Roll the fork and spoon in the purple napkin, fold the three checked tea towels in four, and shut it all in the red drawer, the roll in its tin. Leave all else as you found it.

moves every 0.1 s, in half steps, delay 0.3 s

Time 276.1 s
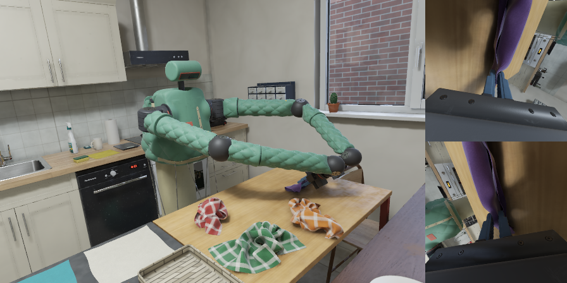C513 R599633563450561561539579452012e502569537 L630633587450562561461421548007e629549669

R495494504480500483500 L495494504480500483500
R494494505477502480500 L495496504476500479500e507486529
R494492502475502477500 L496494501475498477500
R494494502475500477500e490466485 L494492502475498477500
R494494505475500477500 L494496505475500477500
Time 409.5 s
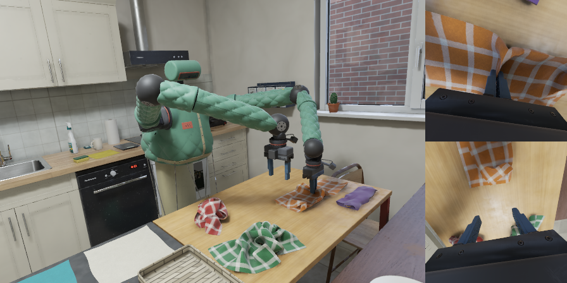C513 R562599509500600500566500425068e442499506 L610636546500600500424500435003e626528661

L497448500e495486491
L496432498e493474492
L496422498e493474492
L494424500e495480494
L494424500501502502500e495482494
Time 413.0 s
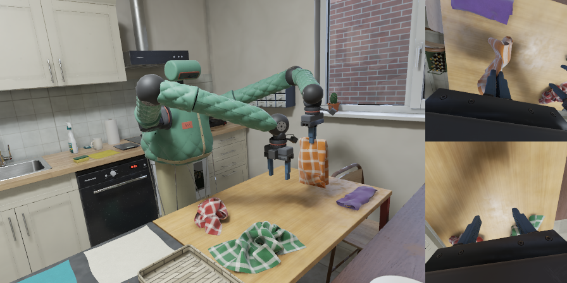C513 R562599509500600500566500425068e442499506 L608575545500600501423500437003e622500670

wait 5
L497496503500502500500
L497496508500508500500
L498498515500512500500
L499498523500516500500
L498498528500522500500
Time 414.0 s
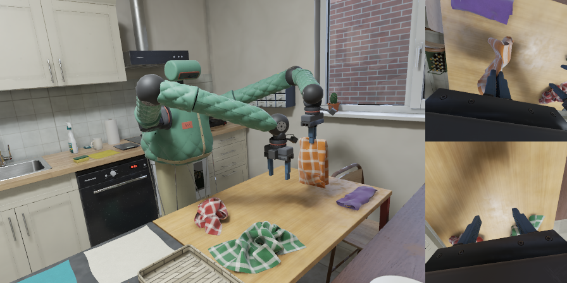C513 R562599509500600500566500425068e442499506 L608575545500600501423500437003e622500670

L496498535500530500500
L497498542500536500500e508514522
L497498545500538500500e508512525
L497496545500538500500e510514526
L497498545500538500500e510516526
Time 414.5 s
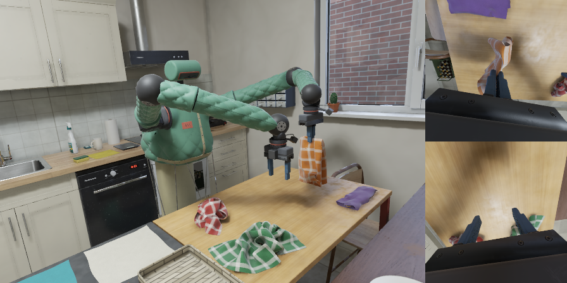C513 R562599509500600500566500425068e442499506 L608576551500600501412500452003e625502676

L497498545500538500500
L496498544500538500500
L499498544500538500500
L497498545500538500500
L497498545500538500500e505512527
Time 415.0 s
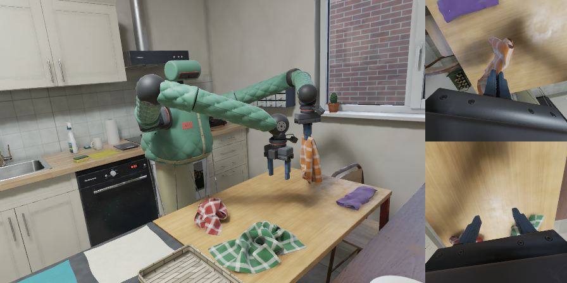C513 R562599509500600500566500425068e442500506 L609576563500600500401500486003e627504688

L497498545500538500500
L496498544500538500500
L497498545500536500500
L497498545502538499500
L497498545502538499500
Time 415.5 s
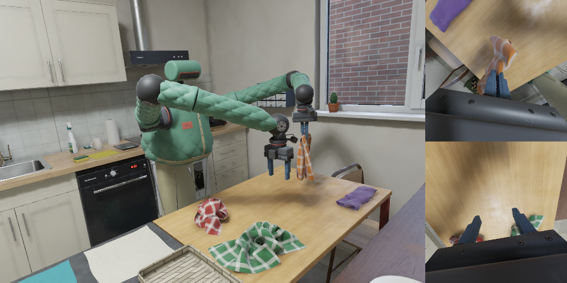C513 R562599509500600500566500425068e442500506 L609576575500600500402500522003e629507701

L496498544500538500500e502514527
L497498542500538500500e501510528
L499498544500536500500
L497498540500532500500
L496498532500526500500
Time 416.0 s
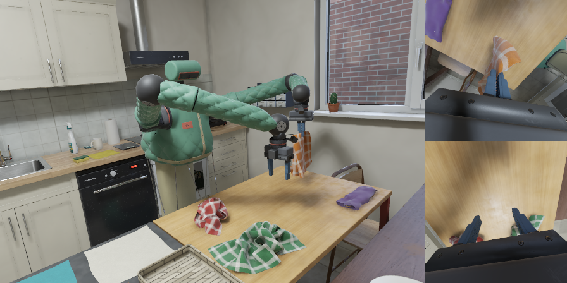C513 R562599509500600500566500425068e442500505 L609577587500600500416500555003e630511712

L496498522500520500500
L496496517502514499500
L497496508502508499500
hold
hold
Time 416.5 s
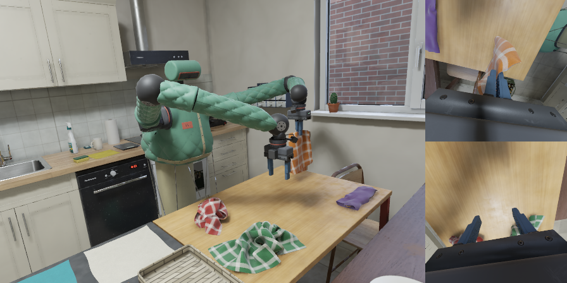C513 R562599509500600500566500425068e442500505 L609577597500600499434501575003e630514722

hold
hold
hold
hold
hold
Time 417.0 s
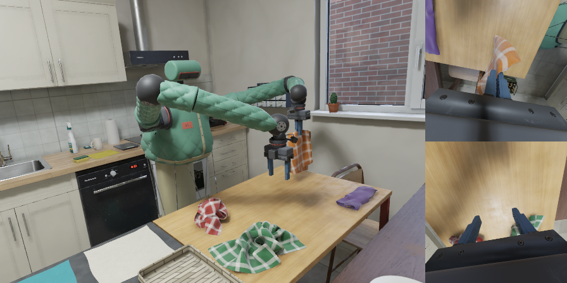C513 R562599509500600500566500425068e442500505 L609577598500600500437500578003e630514723

hold
hold
hold
hold
hold
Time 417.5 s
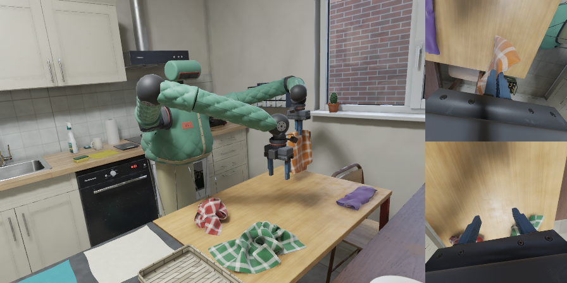C513 R562599509500600500566500425068e442500505 L609577598500600500437500578003e630514723

hold
hold
hold
hold
hold
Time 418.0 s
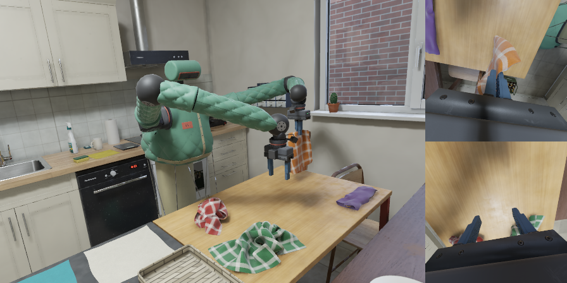C513 R562599509500600500566500425068e442500505 L609577598500600500437500578003e630514723

hold
hold
hold
hold
hold
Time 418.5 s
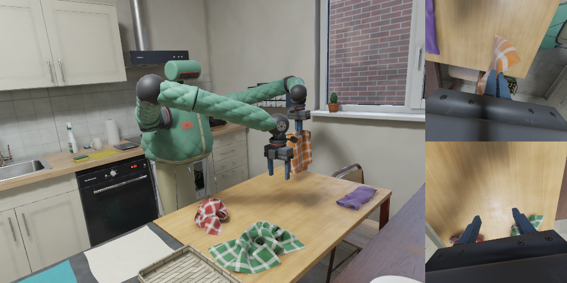C513 R562599509500600500566500425068e442500505 L609577598500600500437500578003e630514723

L497504500
L499512498
L500518500
L502522499e504506483
L502530496e504508478
L502536493500500500500e506512476
L508540488503500503500e508516469
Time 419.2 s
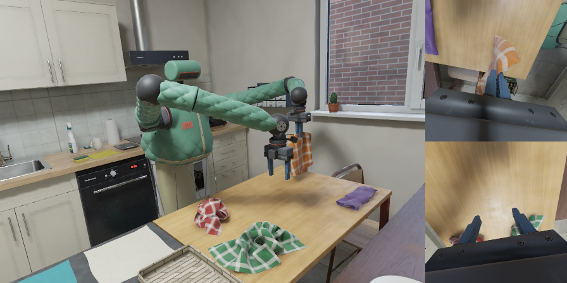C513 R562599509500600500566500425068e442500505 L610581598500600500437500578003e630515723

L513536481504500505500e507512457
L516538476504500505500
L517536477505500503500
L516536478505500503500
L516536478505500503500
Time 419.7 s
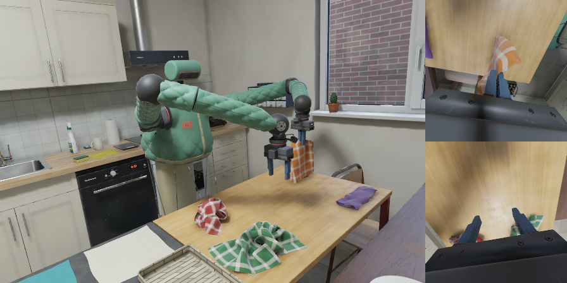C513 R562599509500600500566500425068e442500505 L612590595498600502437498578003e631517718

L517538477505500503500
L517536477504500505500
L517532477504500505500e502512445
L519526476505500503500
L517522471505500503500
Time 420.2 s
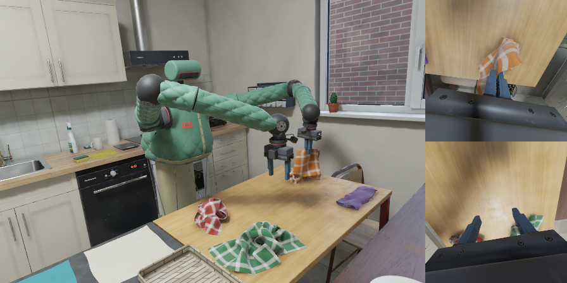C513 R562599509500600500566500425068e442500505 L618602588494600507437491577003e632521709

L519524473505500503500
L519524473505500503500
L520524474504500505500
L520524474504500505500
L520524474507500505500
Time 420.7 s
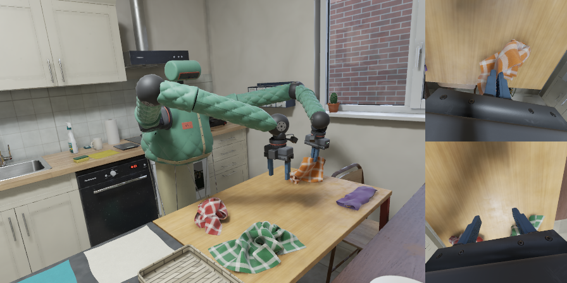C513 R562599509500600500566500425068e442500506 L624611580490599512438484576003e633524698

L517524474507500505500e494516433
L519522473505500503500
L519520473507500505500
L520520472508502506500
L520518472508500506500
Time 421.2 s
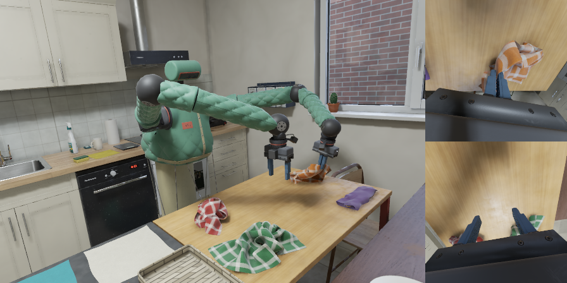C513 R562599509500600500566500425068e442500506 L629617574485597517438477575003e632528687

L520518472508500506500
L522518473508500506500
L520518472508500506500
L522520473508500506500e480534419
L522518473509500508500e474530416
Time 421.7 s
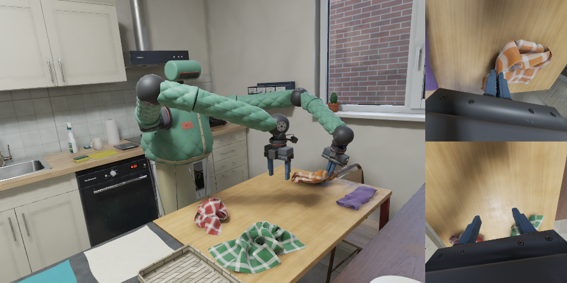C513 R562599509500600500566500425068e442500506 L636624565479594525441467573003e630533674

L523518469509500508500e471540409
L523516466511500506500
L522512470508500506500
L517512477507500505500
R497496503 L515506484505500503500
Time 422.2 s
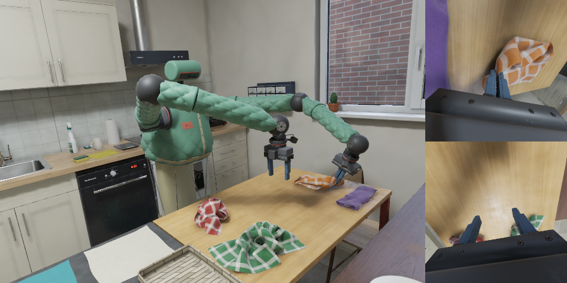C513 R562600509500600500566500425068e442500506 L642630558473591532443458570003e626539658

L508504488504502502500
hold
L496498498500500500500
L498496501
hold
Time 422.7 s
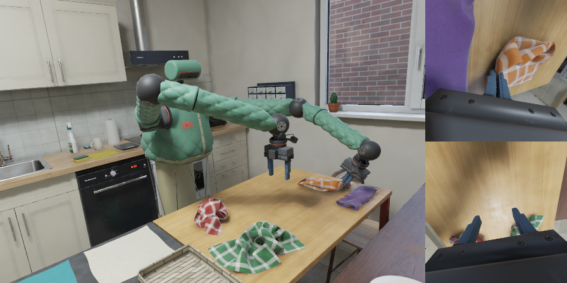C513 R562599509500600500566500425068e442499506 L647633552468587538446450568003e621545646

hold
L499502498502500499500
L503506497
L505506496
L502506496502500499508
L500502497
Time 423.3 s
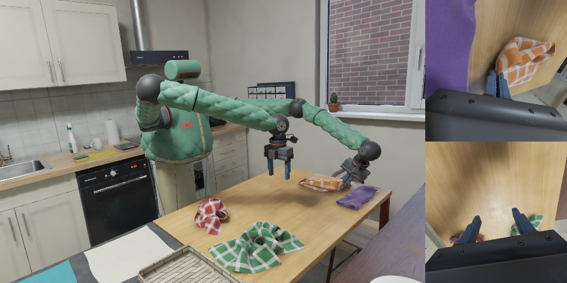C513 R562599509500600500566500425068e442499506 L647634551468587538445450567003e620546644

L499496498500500500519
hold
L497492500500500500511
hold
L497492500
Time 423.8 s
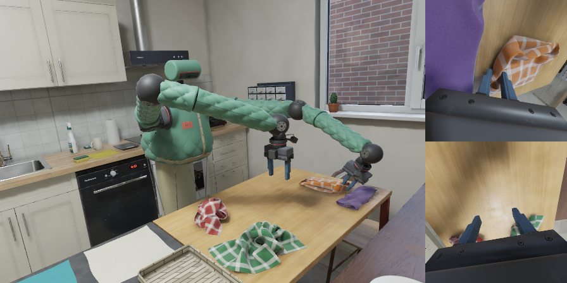C513 R562599509500600500566500425068e442499506 L649636550469587539445450567020e619548642

L500486500497500497500
L502478499496500495504
L500474497493500495500e490494480
L499474496493500495500e490498480
L500472497495500494500e491504484
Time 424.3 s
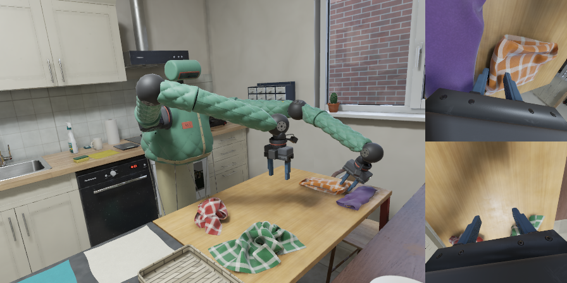C513 R562599509500600500566500425068e442499506 L649635550469587539445450567033e619547642

L500474497495500494504e493502483
L502474499493500495500
L502476499493500495500
L502472496495500494500
L499474496495500494504
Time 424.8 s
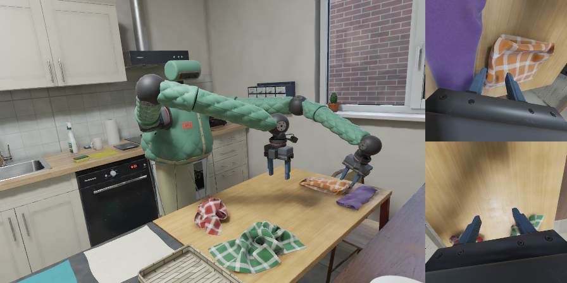C513 R562599509500600500566500425068e442499506 L650628548473590534443457570041e621541646

L497476497493500495500
L498474501493500495511
L486468512491500492500
L470464524488500489511
L463462530487500488500e515474548
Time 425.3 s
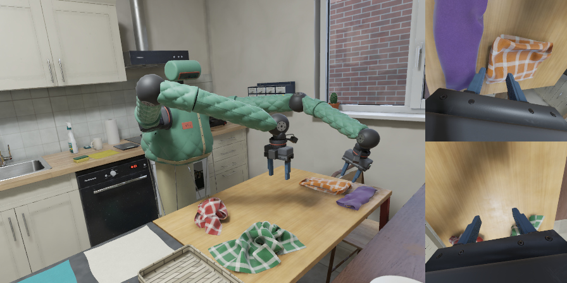C513 R562599509500600500566500425068e442499506 L651623547477593529441463572045e622537650

L461458531484500488511e514468549
L463460530485500489500
L463462530487500488511
L461462529488500489500
L461462529485500489511
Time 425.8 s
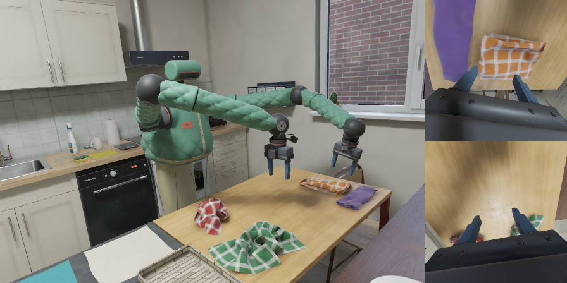C513 R562599510500600500566500425068e442499506 L644614553487598517438478576078e628527666

L463462530485500489500
L465464530488500489500e503486534
L476476518492500494500e501492513
L488488505
hold
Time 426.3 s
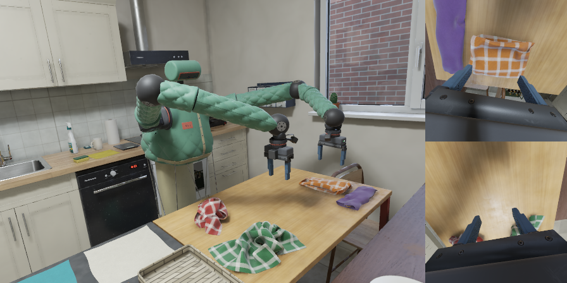C513 R562599509500600500566500425068e442500506 L635605561498600504437496578100e631521684

hold
hold
hold
L495494504
hold
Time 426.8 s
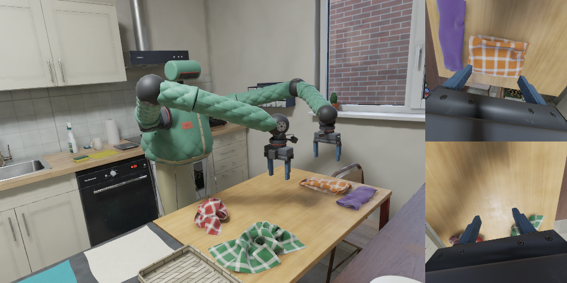C513 R562600509500600500566500425068e442500506 L632602563500600500437500578100e631519688

hold
hold
R484498500
R469498501
R456496499500502500500
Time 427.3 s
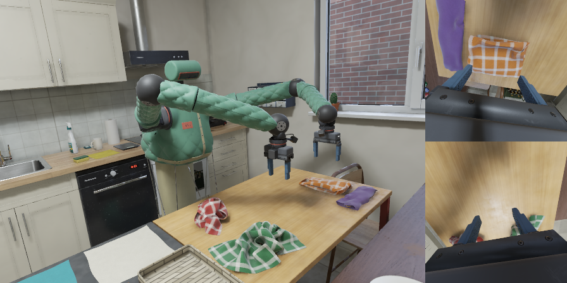C513 R562599509500600500566500425068e442500506 L632602564500600500437500578100e631519688

R448496501
R436496500
R423498501500500500497e450502488 L498496501
R416498499500502500500e443500489
R418498500e443504489
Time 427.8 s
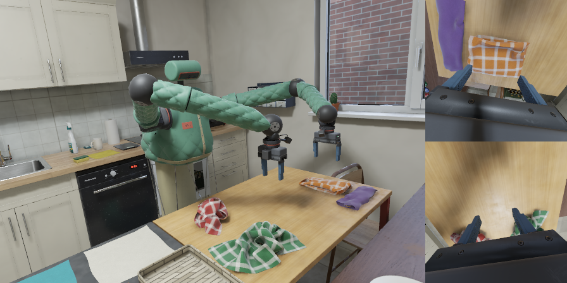C513 R554599509500600500565500424068e434499504 L632602563500600500437500578100e631519688

R418498500e441506490
R416498499e440506492
R416498499
R418498500501502502497e431528488
R416496499
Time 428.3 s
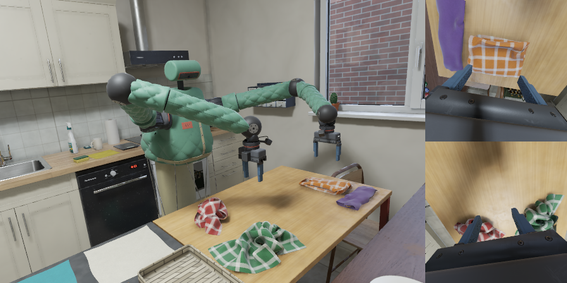C513 R533599509500600500565500424065e415496502 L632602564500600500437500578100e631519688

R416498499500502500500e424534492
R419496499e429532495
R421500500e432530498
R430498503e438536499
R443498502501502502500e449546497
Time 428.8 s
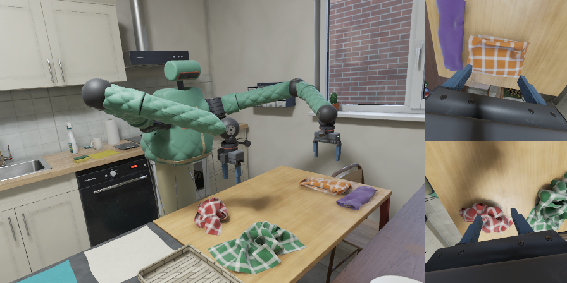C513 R511599509500600500564500423062e392500501 L632602564500600500437500578100e631519688

R457498500501502502497e463534498
R469498501e480518499
R483496502
hold
hold
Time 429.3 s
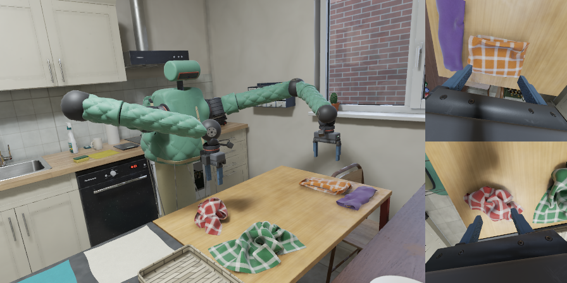C513 R494599509500600500563500422060e373509501 L632602563500600500437500578100e631519688

R500498503
hold
hold
hold
hold
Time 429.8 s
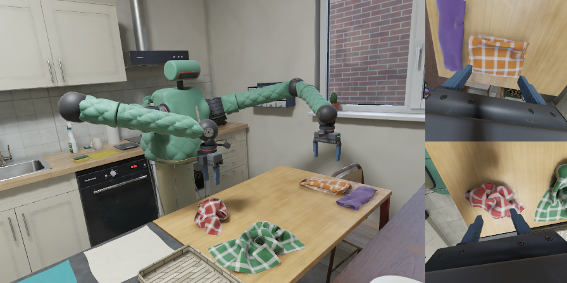C513 R492599509500600500563500422059e370509502 L632602563500600500437500578100e631519688

hold
R500496503
hold
R500498503
R500498503
hold
R498498501499502498500 L494496502500498500496
R499504493499514498500 L481490506493494504500
R500508482500528500500 L465486512485490510493
R500510479500534500500 L459484514482486513500
R500512479500536500500 L458484516482486513496
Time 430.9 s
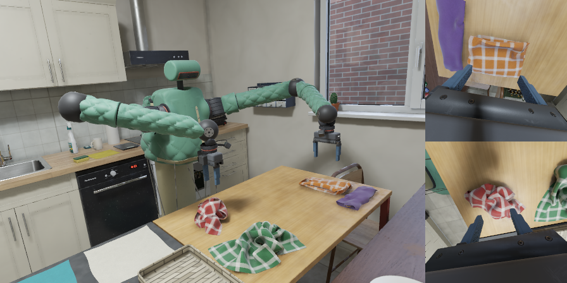C513 R492600509500600500563500422059e370509502 L632602563500600500437500577100e631519688

R501512477500536500500e522504494 L457482511482486513500
R501512477500536500500e522500494 L458482513482486513497
R501510477499534498500 L458482513484486512500
R500512479500534500500 L458482513481486512497
R499512477500534500500 L458482513481486512500e501514531
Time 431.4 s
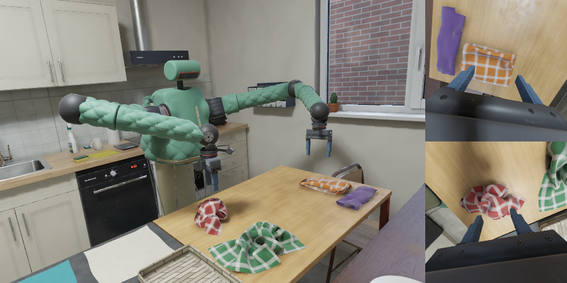C513 R493603503500600500537500407059e371511501 L622598566491598485428504569089e632522700

R500512476500536500500 L458480513482486513496e499508530
R501512477500534500500e516522491 L457480511482486513500
R501514477499534498500e512534489 L458482513482486513497
R500514476497534500500e515532490 L458482513482486513500
R499512477500536500500e517516493 L458480513482486513496
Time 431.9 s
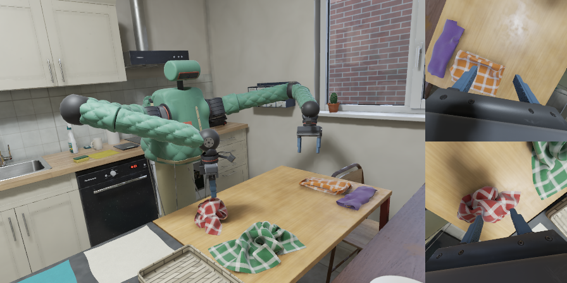C513 R493607497500600500505500400059e372512501 L611594569483593467419506558079e633524713

R500510479500534500500e520510493 L458482513484486512500
R501512477500534500500e520510493 L458482513482486513497
R501514477500534500500e523508493 L459480514481486512500
R500514476500536500500 L459480514481486512497
R500510479499536498500 L458478513482488513500
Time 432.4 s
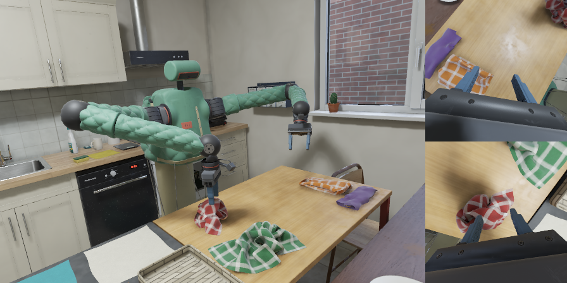C513 R494611490500600500473500404059e372517499 L600590572479584450411504545072e632527724

R500512479499534498500 L460482512484488512500
R498524480500532500500 L465484509485490508500
R498538483500532500500 L466486506487494506496
R498546486500530500500 L469488504490496504500
R499544487500530500500e527514492 L470488505490496504500
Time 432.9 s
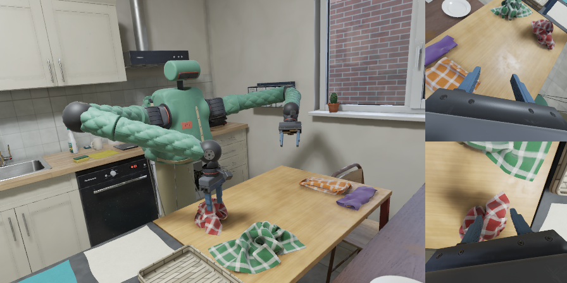C513 R494615485501600500446500416059e374519499 L590585575477573436406501535066e630531734

R499544487500530500500 L467488505489496502500
R499540487497530500500 L470488505489496502500
R499532493497518500500 L480490504
R499520498500506500500 L491496502498498501497
R498516501 L496498501
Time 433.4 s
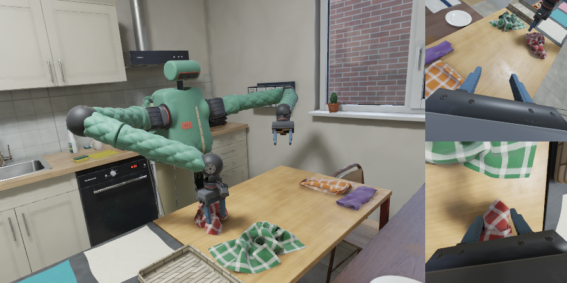C513 R494627480500600500422500437059e378523497 L582582577478564426404500528062e630533738

R498516501
R498516501
R498516501
R498518501
R498516501e512524495
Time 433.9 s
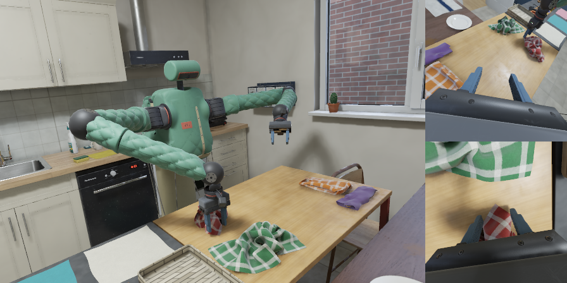C513 R494634478500600500417500444059e380526496 L579582577479562424404500527059e630533739

R498508501
hold
hold
hold
hold
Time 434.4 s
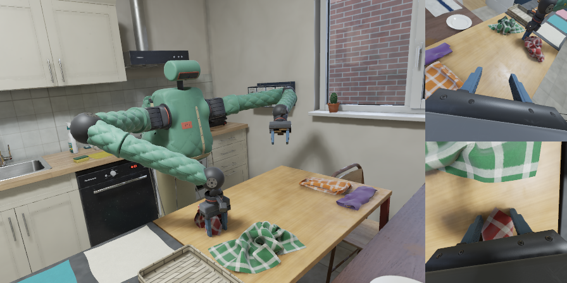C513 R494639478500600500417500444059e380529496 L579582577479562424404500527059e630533739

L498498501
L500500500
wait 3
R497498503
R495502504
R495504504
hold
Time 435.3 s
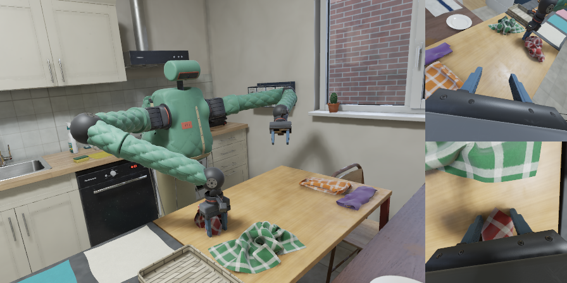C513 R494639478500600500417500444059e380529496 L579582577479562424404500527059e630533739

R498502501
hold
R498500501500500500493
hold
hold
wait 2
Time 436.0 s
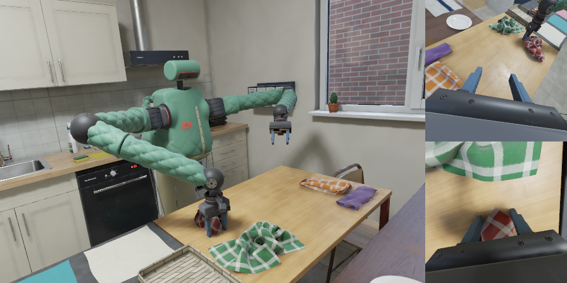C513 R494639479500600500417500444059e380530496 L579582577479562424404500527059e630533738

hold
R498500501500500500494
hold
hold
hold
hold
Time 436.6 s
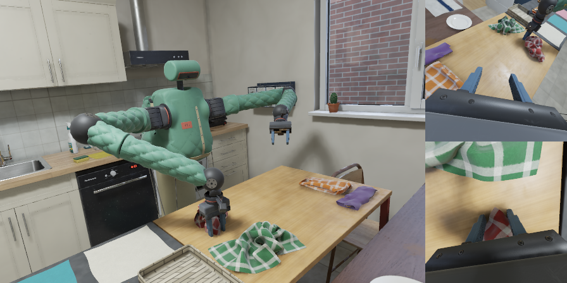C513 R494639479500600500417500444046e380530496 L579582577479562424404500527059e630533738

hold
hold
hold
R498498501
hold
R498500501
hold
hold
hold
hold
hold
hold
hold
R498498501
hold
R498500501
hold
hold
hold
hold
hold
hold
hold
hold
R498498501
hold
R498500501
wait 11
R498498501
hold
R498500501
hold
hold
hold
hold
R498500501499500498493
hold
hold
hold
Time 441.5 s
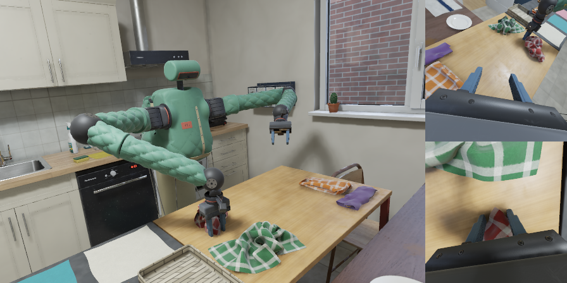C513 R494639479500600500417500444046e380530496 L579582577479562424404500527059e630533738

R498498501500500500492
hold
R498500501
hold
R498500501500500500494
